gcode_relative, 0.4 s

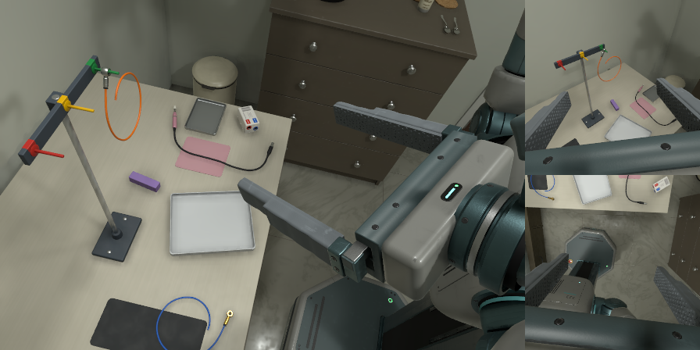R 401 -188 760, 0 0 -100, 0 -100 0, 128. L 464 187 673, 76 -47 -44, -47 -87 13, 128. Camera 468 432 959, 7 -58 -82, -95 -30 13

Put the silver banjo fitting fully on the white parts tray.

T1 G91 G1 X-0.6 Y-0.3 Z0.1
T2 G91 G1 X68.0 Y-54.9 Z-32.9 A10.0 B6.3 C8.9 S110.0
